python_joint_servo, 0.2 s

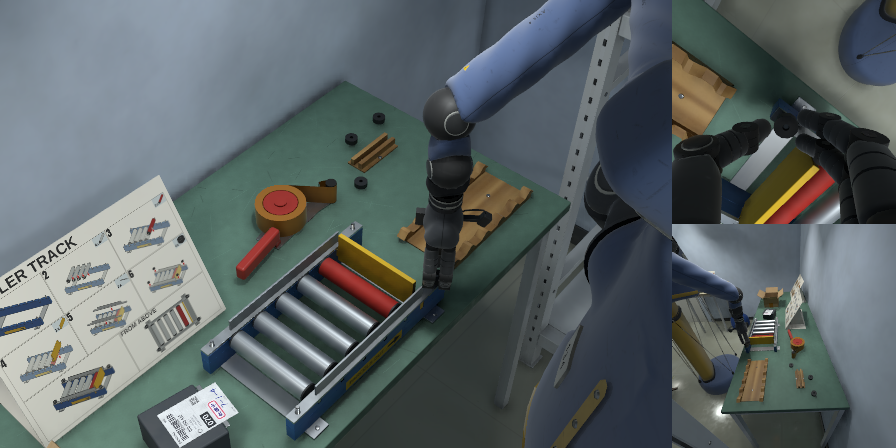R joints 46 98 -88 125 -52 -18 17, 328 -613 97, 0 0 -100, -8 100 0, 28, tips 0 -26 176, 15 24 179, -15 25 178. Torso joints 885. Base. Camera 281 602 1460, 14 -68 -72, -98 -20 1
arm.servo_j([0.805, 1.704, -1.531, 2.185, -0.906, -0.315, 0.297])
arm.gripper.move(0.028)
arm.move_thumb(0.000, -0.026, 0.176)
arm.move_index(0.015, 0.024, 0.179)
arm.move_middle(-0.015, 0.025, 0.178)
torso.move(0.885)
base.move(0.000, 0.000, 0.000)

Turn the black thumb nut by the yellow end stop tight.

arm.servo_j([0.779, 1.699, -1.509, 2.183, -0.903, -0.316, -0.118])
arm.move_index(0.015, 0.024, 0.178)
